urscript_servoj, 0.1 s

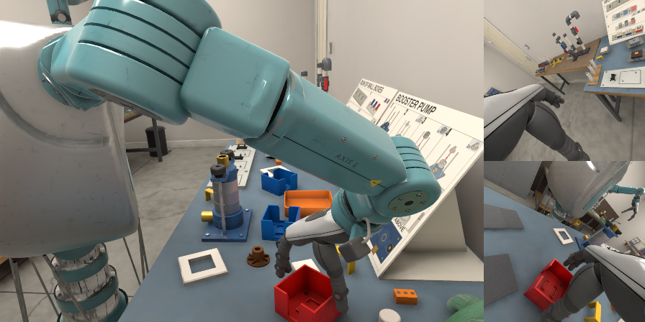R joints 34 96 -58 87 135 -75 -124, 283 -510 51, 0 0 -100, -15 99 0, 93, tips 15 -7 124, 21 101 125, 4 101 125. L joints -27 83 61 120 74 -86 37, 420 470 282, 0 0 -100, -96 -26 0, 96, tips 15 12 123, 21 -106 124, 4 -106 125. Torso joints 277. Base. Camera 6 -797 382, 49 81 -31, 84 -54 -7
servoj([0.5924, 1.6783, -1.0130, 1.5160, 2.3547, -1.3077, -2.1620]) # right
rq_move(9) # right
set_thumb([0.015, -0.007, 0.124]) # right
set_index([0.021, 0.101, 0.125]) # right
set_middle([0.004, 0.101, 0.125]) # right
servoj([-0.4679, 1.4443, 1.0645, 2.0982, 1.2952, -1.4970, 0.6502]) # left
rq_move(0) # left
set_thumb([0.015, 0.012, 0.123]) # left
set_index([0.021, -0.106, 0.124]) # left
set_middle([0.004, -0.106, 0.125]) # left
set_torso([0.277])
set_base([0.000, 0.000, 0.0000])

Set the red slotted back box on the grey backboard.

servoj([0.5853, 1.6635, -1.0193, 1.5090, 2.3433, -1.2904, -2.1667]) # right
rq_move(28) # right
set_thumb([0.015, -0.002, 0.124]) # right
set_index([0.021, 0.097, 0.125]) # right
set_middle([0.004, 0.097, 0.125]) # right
